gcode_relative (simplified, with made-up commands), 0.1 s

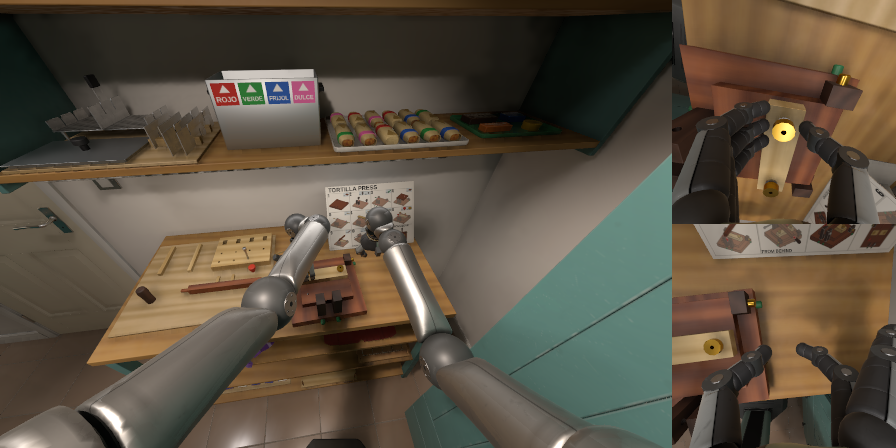R 700 -133 173, 30 -4 -95, 14 -99 8, 27, tips 0 -23 145, 23 101 130, 0 22 147, -23 101 131. L 659 118 114, -1 -1 -100, 96 28 -1, 34, tips 0 27 145, 23 -24 146, 0 -25 147, -23 -25 147. Base. Head 0 41. Camera 141 -1 810, 75 0 -66, 0 -100 0

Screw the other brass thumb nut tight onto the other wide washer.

T1 G91 G1 X0.0 Y0.0 Z0.0 A0.0 B0.0 C0.0 S27.2
T2 G91 G1 X0.5 Y1.0 Z-0.6 A0.0 B0.0 C0.0 S18.2
T2 M100 (thumb) 0.0 -3.8 0.0
T2 M100 (index) 0.0 3.7 0.0
T2 M100 (middle) 0.0 1.3 0.0
T2 M100 (ring) 0.0 3.3 0.0
